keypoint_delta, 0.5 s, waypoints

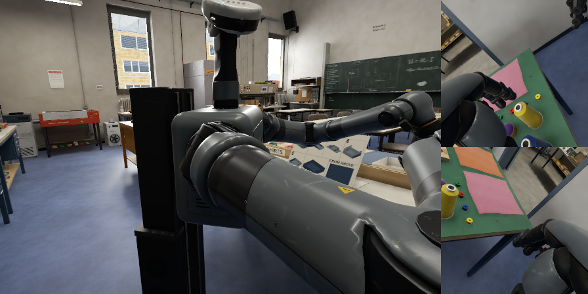R 482 271 336, -1 100 1, 97 1 -25, 96, tips 17 -13 122, 29 106 123, 6 107 125, -18 107 121. L 578 239 570, 0 100 1, -72 -1 70, 96, tips 17 13 122, 29 -106 123, 6 -107 125, -18 -107 121. Base. Camera 1292, -1 22 98, 100 2 0

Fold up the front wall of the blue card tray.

R500500500t500500500 L500501501t500500500i500500500m500500500 B500500681
